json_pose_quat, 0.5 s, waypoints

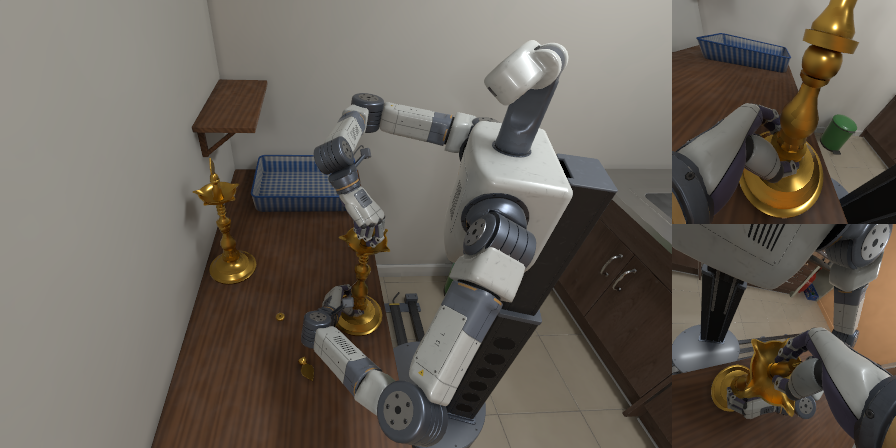R 327 103 1120, 0 -1 -100, -89 45 -1, 17, tips 15 30 124, 25 62 126, 6 63 125, -10 40 64, -21 39 57. L 331 102 850, -61 -47 -64, -53 84 -11, 41, tips 16 -17 124, 24 -77 125, 6 -70 125, -10 -43 56, -22 -42 51. Base. Camera 261 772 1721, 16 -75 -64, -97 -24 4
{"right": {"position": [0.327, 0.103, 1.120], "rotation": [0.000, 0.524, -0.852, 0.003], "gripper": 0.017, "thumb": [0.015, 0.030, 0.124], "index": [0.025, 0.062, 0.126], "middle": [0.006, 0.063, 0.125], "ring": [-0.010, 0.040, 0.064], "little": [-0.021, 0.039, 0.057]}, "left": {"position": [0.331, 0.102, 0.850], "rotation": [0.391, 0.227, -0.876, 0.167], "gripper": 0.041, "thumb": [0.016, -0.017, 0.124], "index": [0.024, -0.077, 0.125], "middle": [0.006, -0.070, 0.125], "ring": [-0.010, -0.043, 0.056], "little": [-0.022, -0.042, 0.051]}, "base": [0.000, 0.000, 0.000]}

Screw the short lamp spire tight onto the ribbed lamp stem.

{"right": {"position": [0.329, 0.102, 1.120], "rotation": [0.004, 0.325, -0.946, 0.000], "gripper": 0.002, "thumb": [0.016, 0.041, 0.120], "index": [0.022, 0.053, 0.123], "middle": [0.006, 0.058, 0.123], "ring": [-0.010, 0.040, 0.058], "little": [-0.021, 0.040, 0.053]}, "left": {"position": [0.332, 0.102, 0.851], "rotation": [0.392, 0.228, -0.877, 0.158], "gripper": 0.026, "thumb": [0.024, -0.052, 0.114], "index": [0.022, -0.062, 0.122], "middle": [0.005, -0.051, 0.118], "little": [-0.021, -0.042, 0.051]}}
